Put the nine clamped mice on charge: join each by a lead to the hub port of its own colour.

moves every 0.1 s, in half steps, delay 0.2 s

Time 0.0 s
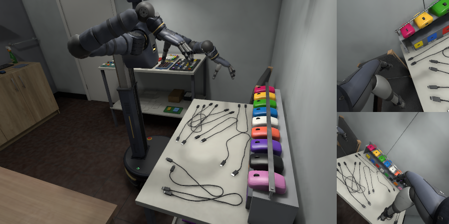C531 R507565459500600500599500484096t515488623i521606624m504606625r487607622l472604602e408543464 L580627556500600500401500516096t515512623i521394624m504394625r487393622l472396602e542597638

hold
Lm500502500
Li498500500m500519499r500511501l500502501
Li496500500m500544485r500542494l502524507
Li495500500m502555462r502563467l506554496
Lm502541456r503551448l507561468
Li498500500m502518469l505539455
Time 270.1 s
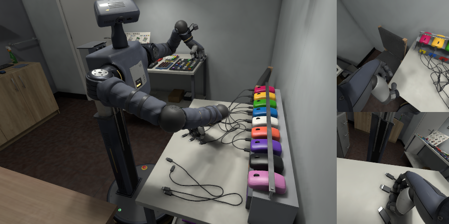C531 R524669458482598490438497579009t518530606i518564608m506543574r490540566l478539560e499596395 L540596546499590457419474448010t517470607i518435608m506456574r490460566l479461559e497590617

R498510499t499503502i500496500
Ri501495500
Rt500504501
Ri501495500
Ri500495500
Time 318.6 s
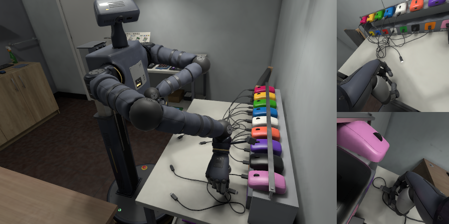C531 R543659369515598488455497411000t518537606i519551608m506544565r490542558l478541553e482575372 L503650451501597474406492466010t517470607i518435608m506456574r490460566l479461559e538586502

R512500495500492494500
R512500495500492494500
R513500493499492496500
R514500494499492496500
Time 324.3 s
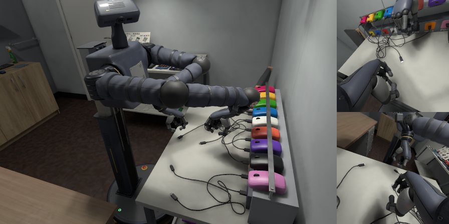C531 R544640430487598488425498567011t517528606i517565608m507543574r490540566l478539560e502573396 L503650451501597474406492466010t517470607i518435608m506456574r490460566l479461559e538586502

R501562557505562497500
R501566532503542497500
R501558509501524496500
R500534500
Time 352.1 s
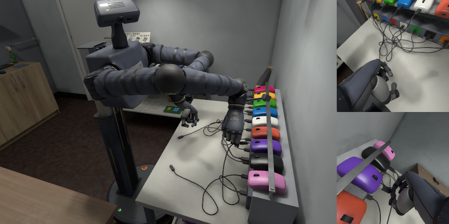C531 R559634401502600495463496407000t516538607i520551608m507545562r490544555l478542550e500559395 L517643446491589455427463443010t517470607i518435608m506456574r490460566l479461559e545585519

Rm500499501
hold
hold
hold
hold
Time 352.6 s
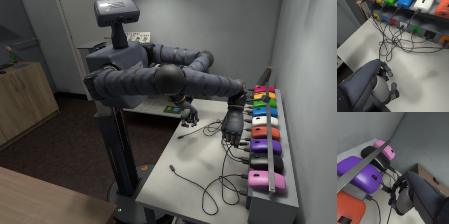C531 R558635401502600495463496407000t516538607i519551608m507545563r490544555l478542550e500560395 L517643446491589455427463443010t517470607i518435608m506456574r490460566l479461559e545585519

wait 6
R502498501505504506500
R502496501510510509500
R501496503511512512500
R500496500511512512500
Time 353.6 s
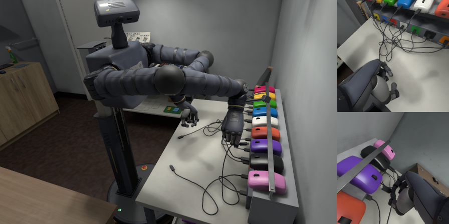C531 R559635401500600496462496408000t516538607i519551608m507545563r490544555l478542550e500560395 L517643446491589455427463443010t517470607i518435608m506456574r490460566l479461559e545585519

R502496501509512511500
R501498503509510511500
R502498501506506506500
hold
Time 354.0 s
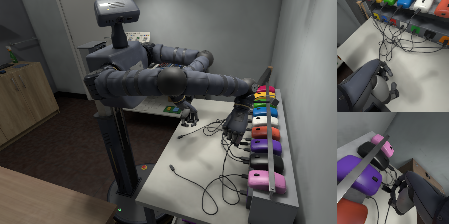C531 R559634401491600504453500411000t516538607i519551608m507545563r490544555l478542550e502563397 L517643446491589455427463443010t517470607i518435608m506456574r490460566l479461559e545585519

hold
R500500500
hold
hold
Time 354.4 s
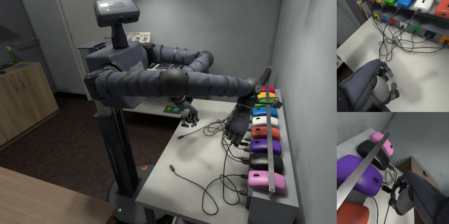C531 R559634401489599508451501413000t516538607i519551608m507545563r490544555l478542550e503564398 L517643446491589455427463443010t517470607i518435608m506456574r490460566l479461559e545585519

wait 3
R502498501
R503500499
R503500499
R503500499
R503500499
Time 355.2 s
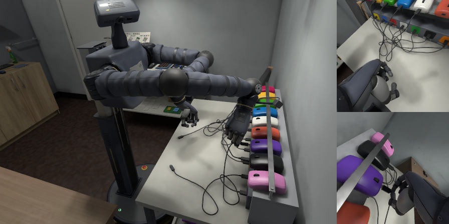C531 R559634401489599507451501413000t516538607i519551608m507545563r490544555l478542550e503564399 L517643446491589455427463443010t517470607i518435608m506456574r490460566l479461559e545585519

R504500499
hold
R505500497t502510494i502490493
R506500495t503512493i503488492
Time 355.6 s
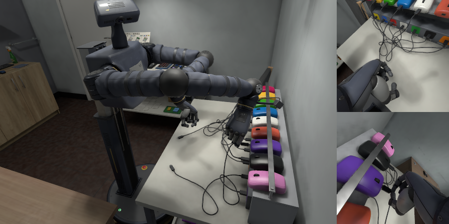C531 R560634401489599507451501413000t516538607i519551608m507545563r490544555l478542550e503564399 L517643446491589455427463443010t517470607i518435608m506456574r490460566l479461559e545585519

R505498497t503514492i503487491
Rt503515490i503485489
Rt504517489i504484488
Rt504519488i504483486
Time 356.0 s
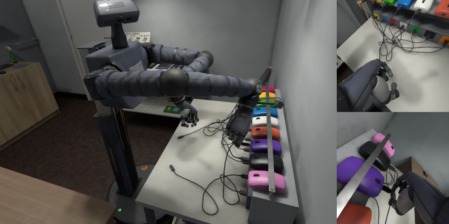C531 R560634401489599507451501413000t516538607i519551609m507545563r490544555l478542550e504565400 L517643446491589455427463443010t517470607i518435608m506456574r490460566l479461559e545585519

R505500497
R507498498500502500500
R509498497i504482486
R510498495
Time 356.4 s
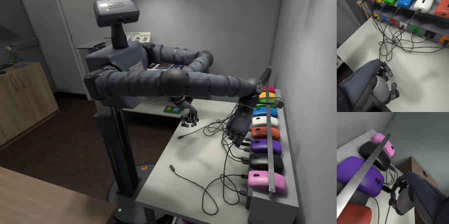C531 R560634401489599507451501413000t516539607i519551609m507545563r490544555l478542550e504565400 L517643446491589455427463443010t517470607i518435608m506456574r490460566l479461559e545585519

R510500495
R508500496
hold
R507500498
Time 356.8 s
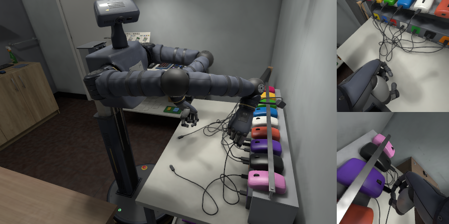C531 R561633401488599508451501413000t516539607i519551609m507545563r490544555l478542550e504565401 L517643446491589455427463443010t517470607i518435608m506456574r490460566l479461559e545585519

hold
hold
R504500499t504516489i504484487m500500501r500499501l501499501 L512494516
R500500500t503507495i502495494m500499505r500499502l500500503 L524486537501500503500
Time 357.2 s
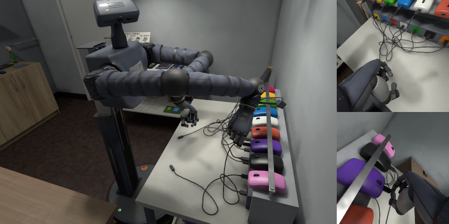C531 R561633400489599508451501413000t516539607i519551609m507545563r490544555l478542550e504565401 L517643446491589455427463443010t517470607i518435608m506456574r490460566l479461559e545585519

Rt502496498i499508498m500499510r500496506l501498507 L535476557
R499496502t501491501i498513499m500500508r500498509l501498505 L540468571501502503500
R489480503t501489502i497513500m500500506 L546464581501502503500
R475470513500506500500t500493501i498507501r500500504l500500502 L548462586501502504500
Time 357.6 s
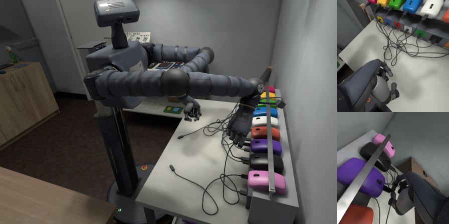C531 R561633401489599507451501413000t517538605i520555607m507543570r490541560l478540555e504565400 L522639455490589455427462443010t517470607i518435608m506456574r490460566l479461559e548582527

R459478537497528497500t500498499i499501500r500500502l500500502 L550460589503502505500
R446498565495550496500i500499500 L550460589
R444518577493566496500i500499500e500506500 L547464584501500503500
R447532582493574496500l501500501 L544468575501500503500
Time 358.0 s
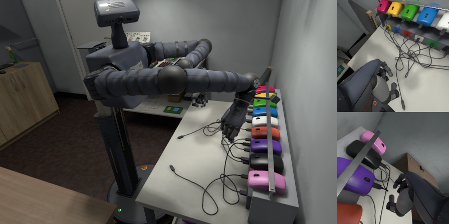C531 R555629406492599507439501421010t517529607i518565608m507543574r490540566l478540558e502561398 L533630474486589456427461443010t517470607i518435608m506456574r490460566l479461559e549576552

R446540586492578498500 L536472559501500503500
R446542586492578500500 L524480543501500503500
R446540584492578500500 L512490523
R448540584491580501500
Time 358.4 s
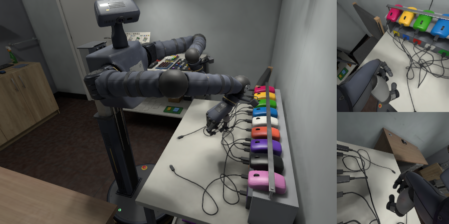C531 R543636424498600503407499464009t517530606i518564608m507543574r490540566l479540559e503564398 L541624489484589456428460443010t517470607i518435608m506456574r490460566l479461559e543573573

R448540584491580503500e497522491
R450540585491578503500e495514490 L501500498
R450540585492578504500
R450540585494578506500
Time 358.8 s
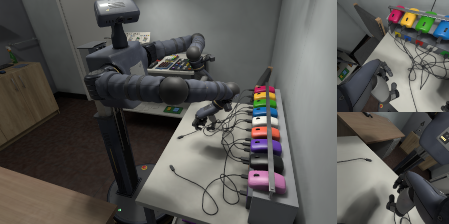C531 R532644442498600496402498522009t517530606i518564608m507543574r490540566l479540559e502570396 L542623491484589457428459443010t517470607i518435608m506456574r490460566l479461559e542572577

R452538579496574507500
R456536572496568505500
R465528558498556506500
R476520543501542504500
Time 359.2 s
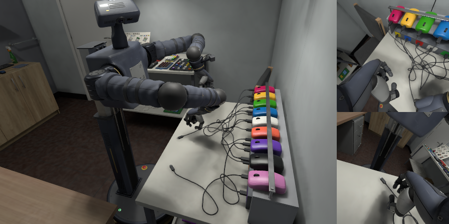C531 R521653459490599494429498570009t517530606i518564608m507543574r490540566l479540559e501573394 L542623491484589457428460443010t517470607i518435608m506456574r490460566l479461559e542572577

R488512526501524503500
hold
hold
hold
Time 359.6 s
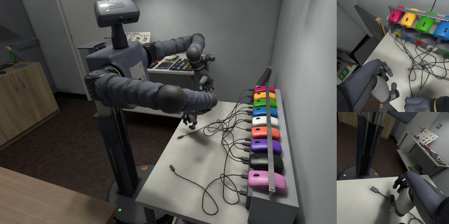C531 R517656467486599496449497586009t517530606i518564608m507543574r490540566l479540559e500575392 L542623491484589457428460443010t517470607i518435608m506456574r490460566l479461559e542572577

R490510493500504500500
R477520486500508500500
R469530484500510500500
R473536485501508498500
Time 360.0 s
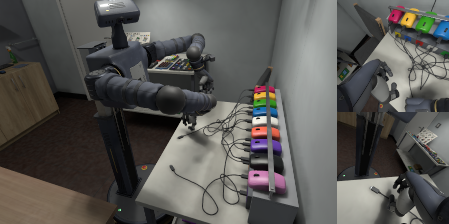C531 R515658466486599496451496587009t517529606i518564608m507543574r490540566l479540559e500575391 L542623491484589457428460443010t517470607i518435608m506456574r490460566l479461559e542572577

R485536489500506500500
R495532496500502500500
R498526499
R499520502
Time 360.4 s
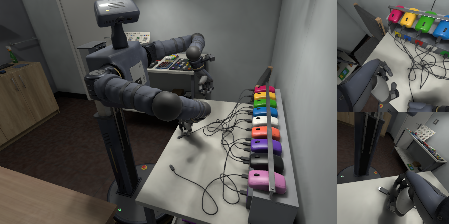C531 R511665464486599497456496590009t517529606i518564608m507543574r490540566l479540559e497578387 L542623491484589457428460443010t517470607i518435608m506456574r490460566l479461559e542572577

R500518500
R500518500
Rt500500501
hold
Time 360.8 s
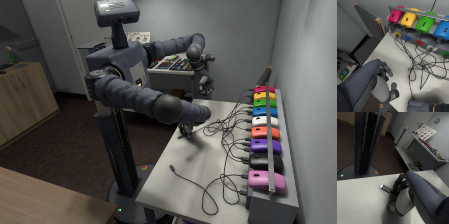C531 R511669464486599497455497589009t518530605i518564608m507543574r490540566l479540559e497581388 L542623491484589457428460443010t517470607i518435608m506456574r490460566l479461559e542572577

R498510499
Rt499499503
Rt499502503i500497501
Rt499504502i500496501
Ri501495500
R497512501i501495500
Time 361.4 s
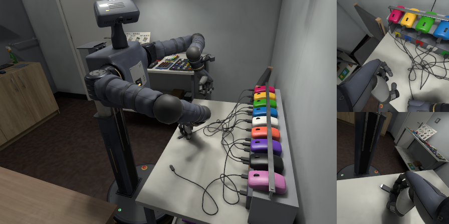C531 R511669464487599497455497589007t518531605i518563608m507543574r490540566l479540559e497581388 L542623491484589457428460443010t517470607i518435608m506456574r490460566l479461559e542572577

Ri501495500
Rt500501502i500496501
Rt500502502i500496501
Ri500496501
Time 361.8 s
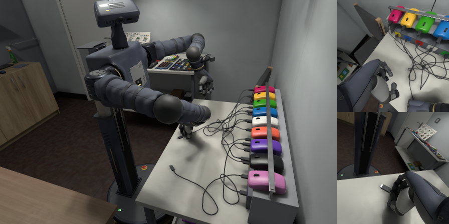C531 R511669464487599497455497589000t518535605i519557607m507543574r490540566l479540559e497581388 L542623491484589457428460443010t517470607i518435608m506456574r490460566l479461559e542572577

Rt500502501i500496500
Rt500503501
Rt500502500i500497499r500500499
Rm500500499r500500498l500500499
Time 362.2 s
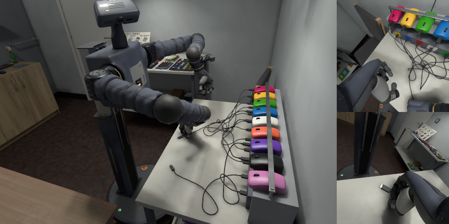C531 R511669464487599497455497589000t518537605i519553607m507543574r490540566l479540559e497581388 L542623491484589457428460443010t517470607i518435608m506456574r490460566l479461559e542572577

Rm500500498r500500497l500500498
Rt500502500
Rm500500498
hold
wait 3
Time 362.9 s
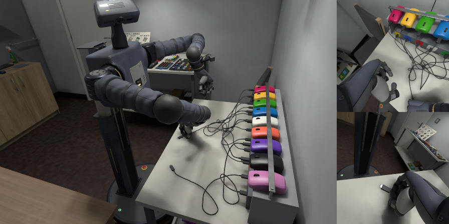C531 R511669464487599497455497589000t518537605i519552607m507544571r490540563l479540557e497581388 L542623491484589457428460443010t517470607i518435608m506456574r490460566l479461559e542572577

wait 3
R500494494
R503474490500496500500
R508446488500494500500t500503499i501497498r500501499l500500499
R512426481500490500500t500504499i501496498m500500499
R518418470500480500500i501496498m500500498r500501498l500500498
R521420459500472500500t500504498i500496498m500500497r500500497l500501498
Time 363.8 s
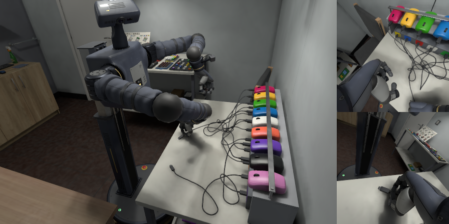C531 R512664462487599497453497588000t518538605i519551607m507543571r490540563l479540557e497578387 L543623491484589457428460443010t517470607i518435608m506456574r490460566l479461559e542572577

R526428451501470498500t501505498i501495498r500500497
R518456468500480500500t501506498r500501498
Rt501506497i501494497
R500500500t501508496i500494496
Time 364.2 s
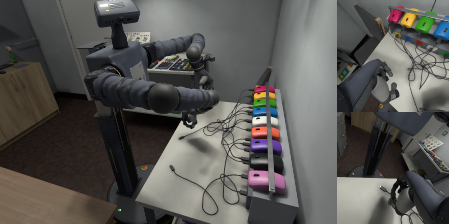C531 R516647454489599495438497578000t517539605i520550606m507544568r490541560l478541555e494569384 L542623491484589457428460443010t517470607i518435608m506456574r490460566l479461559e542572577

R500502500500500500500m500501499l501500499
Rt500503499i499498499m500500497r500501497l501501498
R500500500t500501500i499500500r500500498l500500498
R499508510500504500500t500499500i499502500m499500500r500500499l500500499
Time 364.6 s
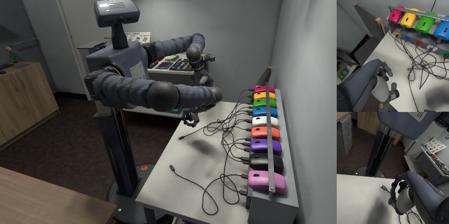C531 R517645452488599494435497576000t517540605i521549607m507544567r490542559l478541554e494568384 L542623491484589457428460443010t517470607i518435608m506456574r490460566l479461559e542572577

R500520525500508500500t500495501i499507501m499500505r500499504l501498502
R500534540499514502500t500491501i499512500m500500506l501497504
R501542549499518502500t500491502i498511501m500500506r500498505l500499506
R500540546499516502500t500495500m500500505r500498504l500500504
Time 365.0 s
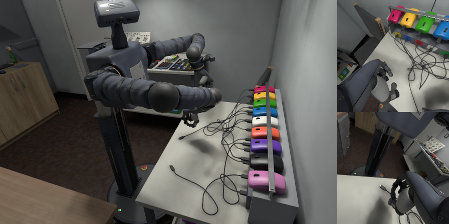C531 R517647455488599495437497578000t517538606i520553607m506544567r490542558l479541553e495570385 L542623491484589457428460443010t517470607i518435608m506456574r490460566l479461559e542572577

R501532538500514500500l500501503
R501520523t500501499r500500502
R499508510i500500499l500500501
R499502502500502500500r500501501
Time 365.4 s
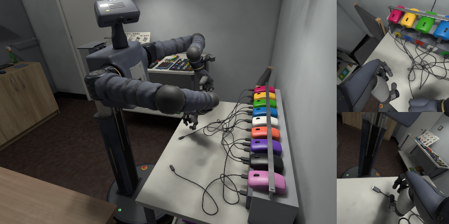C531 R517655465486599496447496585008t517530607i518563608m506543574r490539564l479539559e499575390 L542623491484589457428460443010t517470607i518435608m506456574r490460566l479461559e542572577

hold
hold
R491506495
R480516490
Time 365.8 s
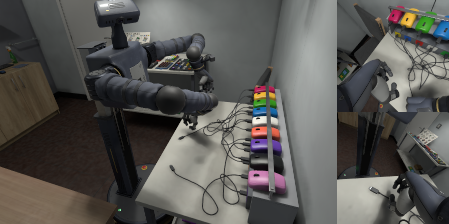C531 R517656466486599496449496586007t517531606i518564607m506543574r490540566l478539560e500575391 L542623491484589457428460443010t517470607i518435608m506456574r490460566l479461559e542572577

R474526483500502500500
R472534483
R481538488
R491536495
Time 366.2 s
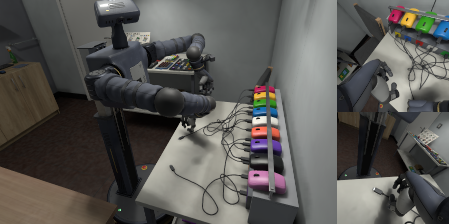C531 R514659464486599496449496586007t517531606i518564607m506543574r490540566l478539560e498576389 L542623491484589457428460443010t517470607i518435608m506456574r490460566l479461559e542572577

R498528499
R499520502
R499518502
R500518500
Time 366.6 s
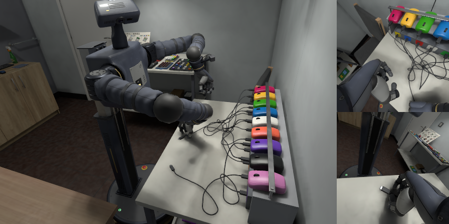C531 R511667462486599496450496586007t517531606i518564607m506543574r490540566l478539560e497581388 L542623491484589457428460443010t517470607i518435608m506456574r490460566l479461559e542572577

R501514498
Rt500499501
Rt500498502
Ri500500501
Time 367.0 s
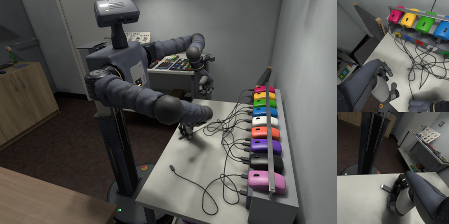C531 R511669462486599496450497586006t518532605i518564607m506543574r490540566l478539560e498582389 L542623491484589457428460443010t517470607i518435608m506456574r490460566l479461559e542572577

Rt499499503i499499501
Rt499503502i500496501
hold
Ri501495500
Rt500502501i501495500
R498510499
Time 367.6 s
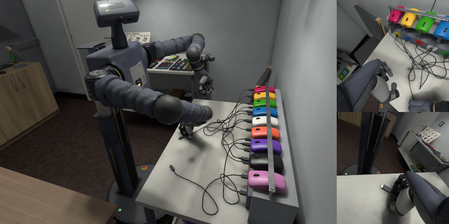C531 R511669462487599496450497586004t518533605i518561607m506543574r490540566l478539560e498582389 L542623491484589457428460443010t517470607i518435608m506456574r490460566l479461559e542572577

Rt500497502i500496501
Ri500496501
Ri500496501
R499510497500500500500t500499501i500500501
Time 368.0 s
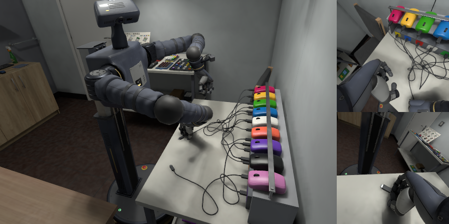C531 R511669462486599496450497586000t518535605i519555607m506543574r490540566l478539560e498582389 L542623491484589457428460443010t517470607i518435608m506456574r490460566l479461559e542572577

Rt500507498i501495497m500500498r500500499l500500499
Rt501513495i502490493m500500497r500500497l501500497
Rt502515493i503487491m500500497
Rt502514493m500500497r500500497
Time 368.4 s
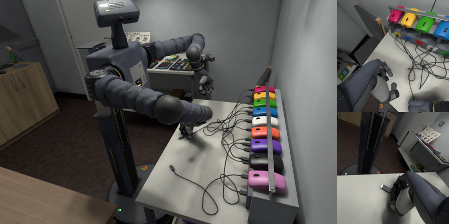C531 R511670463487599496450497586000t518536604i520552606m506543573r490540565l478539559e498582389 L542623491484589457428460443010t517470607i518435608m506456574r490460566l479461559e542572577

Rt502515493i503486492m500500497r500500497l501500498
Rm500500497l500500498
Rm500500497r500500497l500500498
Rt502516492i503486491m500500497r499500497l500500498
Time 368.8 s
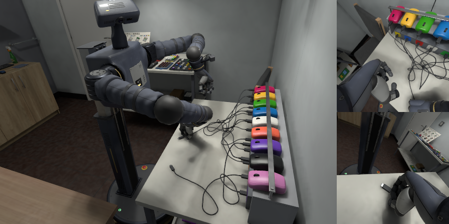C531 R512670462487599496450497586000t518537604i519552606m506544569r491540561l479539556e498582389 L542623491484589457428460443010t517470607i518435608m506456574r490460566l479461559e542572577

hold
Rm500500497r500501498l500501498
hold
hold
R498502499m500501498r499501499l500501499
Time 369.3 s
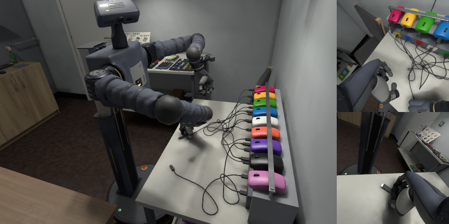C531 R512670462487599496450497586000t518537604i519551606m506544565r490540558l479540553e498582389 L542623491484589457428460443010t517470607i518435608m506456574r490460566l479461559e542572577

R498494499
R499480496t502516491i503485490m500501499r499501499l500501499
R502464492500496500500t502515492i503485491r500501499l500501499
R506444487500492500500t501511495i502489494m500501499
R510430480500488500500t501508496i502492495r500501499
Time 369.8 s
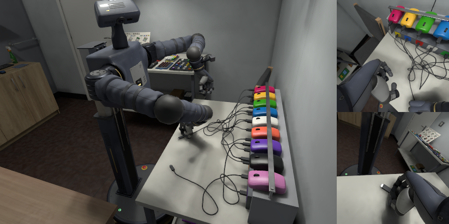C531 R511668462486599496450497586000t518538605i519552607m506545563r490541557l478541552e497581388 L543623491484589457428460443010t517470607i518435608m506456574r490460566l479461559e542572577

R518424470500480500500t501509496r500501499
R523424459500474500500t501510495i502491494
R526428451500468500500t501512494i502489493m500499501r500501500
R529432448502464501500t502514492i503487491
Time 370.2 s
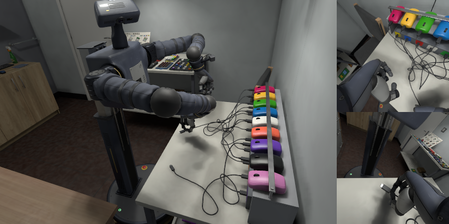C531 R514654458487599495441497581000t518537606i519551608m506546562r490543556l478542551e496573386 L542623491484589457428460443010t517470607i518435608m506456574r490460566l479461559e542572577

R535440442500460500500t502515491i503486490
R541448437500456500500t502517489i503484488
R544460434500454500500t502519488i504483487
R549472431500452500500
